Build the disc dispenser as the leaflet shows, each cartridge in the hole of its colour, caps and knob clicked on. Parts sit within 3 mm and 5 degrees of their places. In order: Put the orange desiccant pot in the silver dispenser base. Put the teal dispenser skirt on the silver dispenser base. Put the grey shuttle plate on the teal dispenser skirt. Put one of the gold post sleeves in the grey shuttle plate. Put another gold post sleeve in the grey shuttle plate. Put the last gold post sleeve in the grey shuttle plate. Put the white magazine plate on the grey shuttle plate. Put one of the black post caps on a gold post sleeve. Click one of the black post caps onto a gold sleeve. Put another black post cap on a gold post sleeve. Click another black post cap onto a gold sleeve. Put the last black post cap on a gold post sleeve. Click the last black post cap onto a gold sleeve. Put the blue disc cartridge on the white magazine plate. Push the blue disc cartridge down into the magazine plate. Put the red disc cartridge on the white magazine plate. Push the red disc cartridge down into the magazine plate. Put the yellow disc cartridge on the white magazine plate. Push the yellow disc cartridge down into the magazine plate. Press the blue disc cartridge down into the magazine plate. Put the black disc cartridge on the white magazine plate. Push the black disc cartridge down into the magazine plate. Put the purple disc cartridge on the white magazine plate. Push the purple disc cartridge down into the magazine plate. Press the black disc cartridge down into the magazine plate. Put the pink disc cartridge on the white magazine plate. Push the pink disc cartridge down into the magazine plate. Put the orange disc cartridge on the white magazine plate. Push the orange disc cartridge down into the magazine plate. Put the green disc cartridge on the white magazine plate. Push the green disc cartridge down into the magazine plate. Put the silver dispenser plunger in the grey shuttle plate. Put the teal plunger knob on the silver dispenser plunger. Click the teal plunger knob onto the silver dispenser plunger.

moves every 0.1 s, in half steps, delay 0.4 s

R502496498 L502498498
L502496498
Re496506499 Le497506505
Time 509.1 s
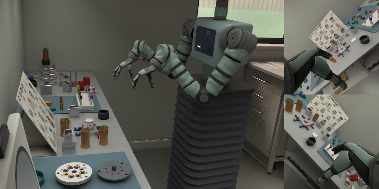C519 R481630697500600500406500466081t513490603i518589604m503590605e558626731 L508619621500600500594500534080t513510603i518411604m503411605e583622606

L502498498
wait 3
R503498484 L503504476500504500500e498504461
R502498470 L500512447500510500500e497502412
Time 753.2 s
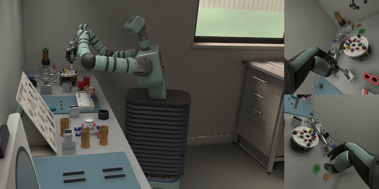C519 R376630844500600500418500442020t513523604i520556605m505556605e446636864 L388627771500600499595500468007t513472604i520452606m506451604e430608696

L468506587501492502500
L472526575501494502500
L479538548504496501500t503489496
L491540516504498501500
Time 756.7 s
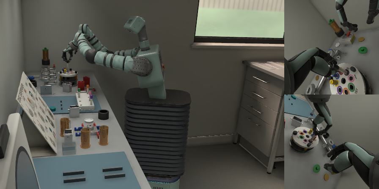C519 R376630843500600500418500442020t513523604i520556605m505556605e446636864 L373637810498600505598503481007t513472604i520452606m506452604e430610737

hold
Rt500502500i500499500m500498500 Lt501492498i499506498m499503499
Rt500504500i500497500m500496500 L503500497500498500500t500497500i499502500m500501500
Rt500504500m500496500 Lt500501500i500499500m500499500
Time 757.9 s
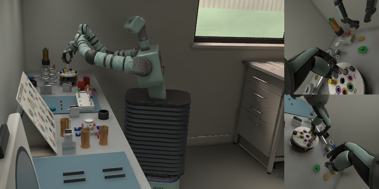C519 R376630843500600500418500442009t513529604i520551605m505550605e446636864 L373639810498600505598503482014t513475604i521449606m505449604e430611736

R502496471t500501500i499498500m500499500 L518446468500506500500
R500494444t500504499i499496499m500497499 L532448441500508500500
R498492416t500498500i500499500m500501500e483500453 L541466416500510500500
R497492397t500497501i501501501e480500440 L549488404499512498500
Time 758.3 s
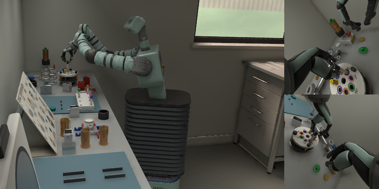C519 R376630843500600500418500442005t513532603i520550605m505549604e446636864 L373636809498600505598503481025t513480604i521442606m505442605e430610737

R496492393i501502501e481496438 L550504400499514498500
R496496401i500501500 L552510401499514498500
R498510429 L552510403497512497500
R501520461 L552510403497512497500
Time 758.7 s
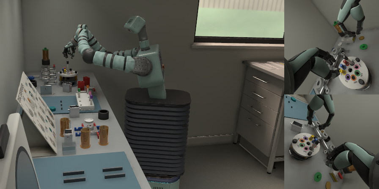C519 R375629829500600500418500442004t513532603i520548605m505548605e443636858 L380627796497600505597504475026t513480604i521442606m505442605e428607722

R503514484 L551512405497514497500
L551510405497514497500
R504498501 L552510403499514498500
L552512403499514498500
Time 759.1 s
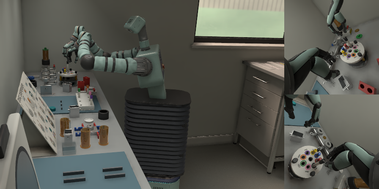C519 R374631810500600500418500442008t513529605i520549605m505550605e440636847 L391630774498600505594504465026t513480604i521442606m505442605e430610698

L552512403496514499500
L551510405496512499500
L551512405499512498500
L551512405499514498500e613488423
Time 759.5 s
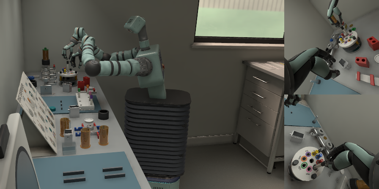C519 R374632809500600500418500442008t513529605i520549605m505550605e441637846 L402633752499600504590503456026t513480604i521442606m505442605e440613674

L548510408499512498500
L547510412499512498500
L545508426497512497500e641346504
L538506440496510499500e613342540
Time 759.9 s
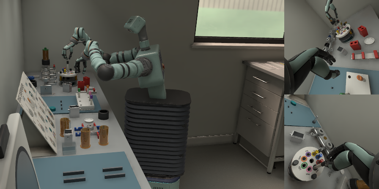C519 R374632809500600500418500442008t513529605i520549605m505550605e441637846 L413636731499600503585502447026t513480604i521442606m505442605e460612654

L532502443498508501500e582410535
L533504432498508501500
L541510416498510499500
L548518410498512499500
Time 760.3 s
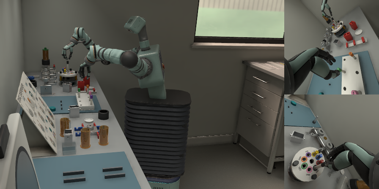C519 R374632809500600500418500442008t513529605i520549605m505550605e441637846 L422639713501600501579500439026t513480604i521442606m505442605e490591646

L548532416498514499500e552526493
L538542436496510499500e530536484
L520546468497506497500e503526484
L507538492
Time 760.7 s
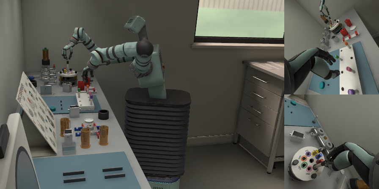C519 R374632809500600500418500442008t513529605i520549605m505550605e441637846 L430641697499600501575501434026t513480604i521442606m505442605e509577653

L502518501
hold
hold
hold
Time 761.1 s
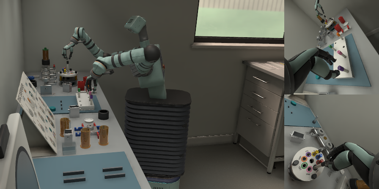C519 R374632809500600500418500442008t513529605i520549605m505550605e441637846 L436651685500600501571501430026t513480604i521442606m505442605e518582651

hold
hold
R501498504 L499496504
R503498505
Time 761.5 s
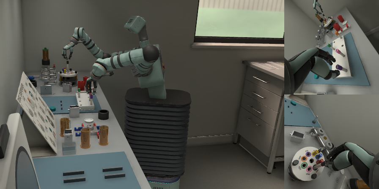C519 R374632809500600500418500442008t513529605i520549605m505550605e441637846 L436652685500600500571500430026t513480604i521442606m505442605e517583650

L501496504
R503498503
hold
Rt500503500i499499500m499499500
Rt500506500i498497500m499496500
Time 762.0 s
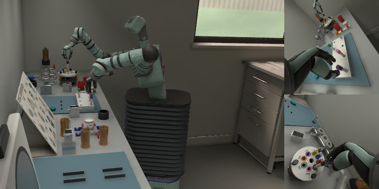C519 R374632809500600500418500442008t513529605i520549605m505550605e441637846 L435652685500600500571500430026t513480604i521442606m505442605e517583650

Rt500505499m499496499
Ri499496499m499495498
Ri499496499m500497499
hold
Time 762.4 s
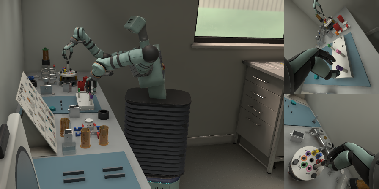C519 R374633810500600500418500442007t513530605i519549605m504549605e441638846 L435652686500600500571500430026t513480604i521442606m505442605e517583650

Rm500499500
hold
hold
hold
R502506501 L504508501
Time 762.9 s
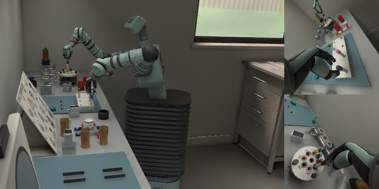C519 R374633810500600500418500442000t513534604i517544605m504544604e441638846 L435652686500600500571500430026t513480604i521442606m505442605e517583650

R501516498 L504520501
R500522500 L502522501
R501524502 L502518501
R503530505t501502500 L502510501
R501538504i500498499m500501501 L501502502
R500542506t502503500i501497498m500503501
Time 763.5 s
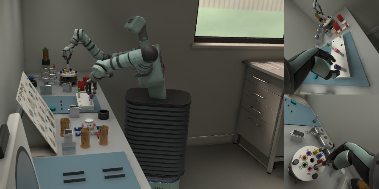C519 R374635809500600500418500442000t513534604i517544605m504544604e441639846 L435655686500600500571500430026t513480604i521442606m505442605e516583650

R500542506t502504500i501496497m500504502
R500540506i500495497m500505503
R501536504i499495498m500505504
R501526504
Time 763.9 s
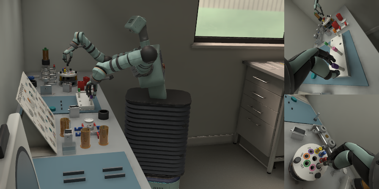C519 R374641809500600500419500442000t512534604i518545605m504543603e443643847 L436658686500600500571500430026t513480604i521442606m505442605e514583649

hold
Rt501498499i498499500m500501500
R499514504i497498501m499501501
R499504504t501498498m499502501
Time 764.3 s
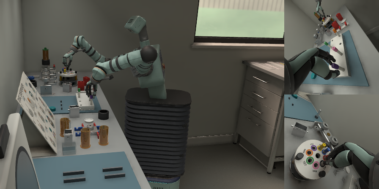C519 R374647810499600500418499442000t513536604i519544604m504544604e445648847 L436658686500600500571500430026t513480604i521442606m505442605e514583649

R501492504i498495499m499503502e496498493
R501482504t502500500i500495498m500505504
R503474503t501501501i501496498 L503494503499500502500
R506478502i502499498m501499500
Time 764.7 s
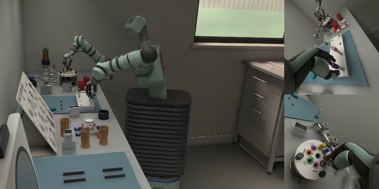C519 R374647810500600500419500442000t512534604i517545605m503542603e445648847 L436658685500600500571500430026t513480604i521442606m505442605e514583649

Ri501501500m500497498
Rt500502500i501501500
hold
R503496505 Lt500498500i499505499m500503500
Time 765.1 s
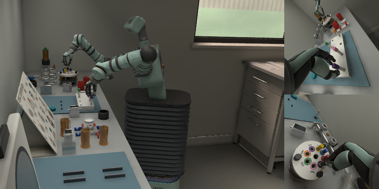C519 R373644810500600500418500442000t513532604i516542604m503547606e444646847 L435657686500600500571500430026t513480604i521442606m505442605e515583649

R510482522 L504498501t500496500i499507499m500505500
R519466541 Lm500505500
R526450560 L504496501t500496500i500505500m500505500
R529442571 Lt500497500i500504500m500505500
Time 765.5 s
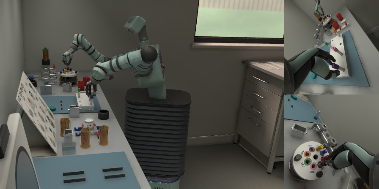C519 R373644810500600500418500442000t513534604i518544605m503544604e443646847 L435657686500600500571500430026t513480604i521442606m505442605e515583649

R527450562 Lt500497500i500504500m500505500
R520462546 Lt500497500
R512478524 Lt500498500i501500500
Lt500497499i500502499m500502499
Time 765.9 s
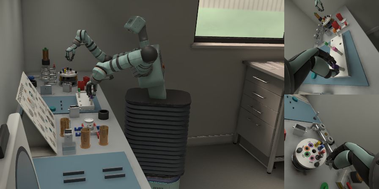C519 R377636820500600500418500442000t513534604i518544605m503544604e444643852 L436658685500600500571500430015t513476604i520449605m505448605e515583650

Lt500492498i499504499m500504498
L502494501t501489496i498506498m499505497
L504476501
L503454503t501489497i499506498m500506498
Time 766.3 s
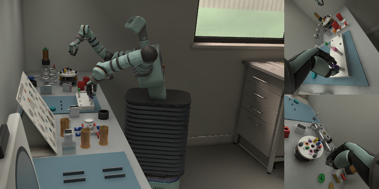C519 R381629828500600500418500442000t513534604i518544605m503544604e445638860 L436657686500600500571500430011t513474604i520451605m506451606e515583649

L500436506
L494424515500498500500m500505498
L483420535500496500500
L472424559500494500500
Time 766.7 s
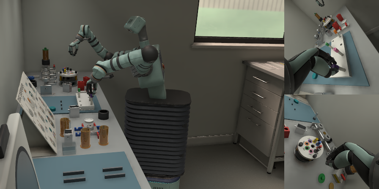C519 R381630828500600500418500442000t513534604i518544605m503544604e445638860 L436654686500600500571500430008t513473604i519452605m505452605e516583650

L461440574500492500500
L456454585502492501500
L454468591502492501500
L454478593502490501500
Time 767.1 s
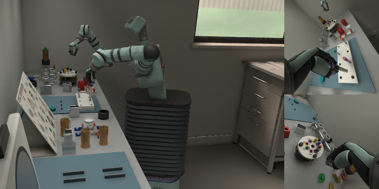C519 R381629828500600500418500442000t513534604i518544605m503544604e445638860 L433638691500600499573500431007t513473604i520452605m505452605e518581651

L452484592502490501500e331622486
L450488592503488503500e331610521
L452490598501488502500e349570551
L454490599499490502500
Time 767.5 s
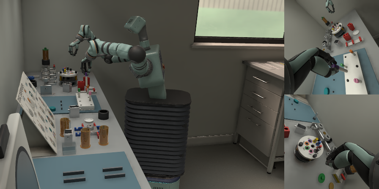C519 R381630828500600500418500442000t513534604i518544605m503544604e445638860 L423629710501600499577498436007t513472604i520452605m505452605e500584648

L456490600499490502500
L455492597499490502500
L453494595499490502500
L453494595502490501500
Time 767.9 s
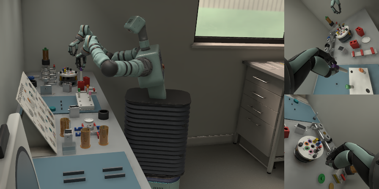C519 R380630828500600500418500442000t513534604i518544605m503544604e445638860 L411627730501600500582499443007t513472604i520452605m505452605e465606651

L453494595502490501500
L454494593499490502500
L454494593499490502500
L454494593501490502500
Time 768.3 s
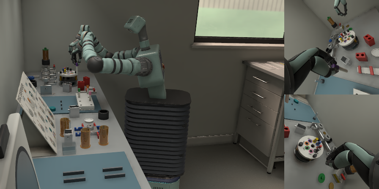C519 R381630828500600500418500442000t513534604i518544605m503544604e445638860 L400626752500600499586499449007t513472604i520452605m505452605e443607670

L452496592501490502500
L452500590501490502500
L458516579499492502500
L467534563499494502500
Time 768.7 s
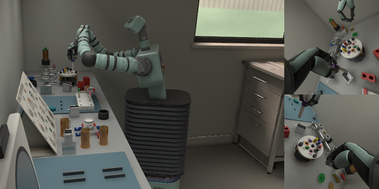C519 R381630828500600500418500442000t513534604i518544605m503544604e445638860 L390625773501600500590499456007t513472604i520452605m505452605e432605692

L482542534501496502500
L494538507
L500526494
L502516494
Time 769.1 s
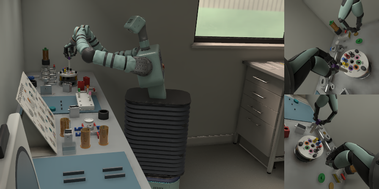C519 R381630828500600500418500442000t513534604i518544605m503544604e445638860 L380627792501600499593499463007t513472604i520452605m505452605e428604715

L502510499
L502504499
hold
Li498507498
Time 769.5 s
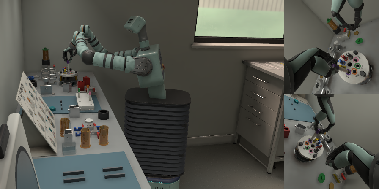C519 R381630828500600500418500442000t513534604i518544605m503544604e445638860 L378634794500600500593500464007t513472604i520452605m505452605e428608719

hold
hold
hold
hold
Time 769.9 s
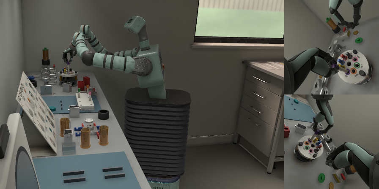C519 R381630828500600500418500442000t513534604i518544605m503544604e445638860 L378636795500600500593500464007t513472604i520452605m505452605e427609718

R503496497 L505496497
hold
hold
hold
hold
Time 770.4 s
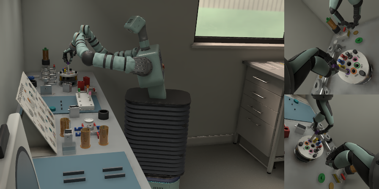C519 R381630828500600500418500442000t513534604i518544605m503544604e445638860 L378636794500600500593500464008t513473604i519452606m505453605e427609718

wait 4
L502502499
L500506500502498499500
L500510500
L502512499
L504508499
hold
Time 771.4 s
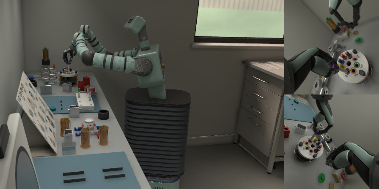C519 R381630828500600500418500442000t513534604i518544605m503544604e445638860 L378636794500600500593500464008t513473604i519452606m505453605e427609718

hold
hold
Lt500492498i499505498m500503499
Lt500497499i500502499m500501499
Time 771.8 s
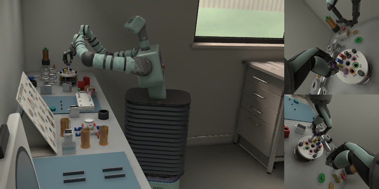C519 R381630828500600500418500442000t513534604i518544605m503544604e445638860 L378638795501600501593500464007t513473604i519452606m505453605e427611718

Lt500501500i500499500m500499500
L501500496t500501500i500499500m500498500
Lt500502500i500498500m500498500
Lt500502500i500497500m500497500
Lt500506500i500492500m500493500
R504494495 L502494499t500506500i500491500m500492500
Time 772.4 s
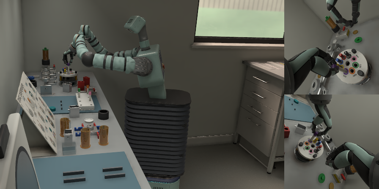C519 R381630828500600500418500442000t513534604i518544605m503544604e445638860 L378639795501600501593500464009t513474604i520451605m505452605e427611718

R502494480e492502479 L504476499t500503500i500494500m500493500
R501496461 L506456493
R499494439 L517448472500504500500
R498492422 L532448449500508500500
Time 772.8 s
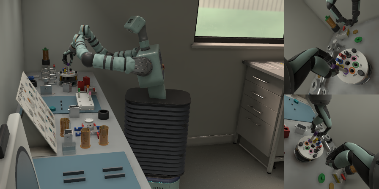C519 R381630828500600500418500442000t513534604i518544605m503544604e445638860 L378639795501600501593500464016t513477604i520447605m505448605e427611718

R499494412e483494445 L545468426500510500500
R499494412e485494439 L551490411500510500500
R498496414 L553504407501510498500
R497500424 L554512410499512498500e526522405
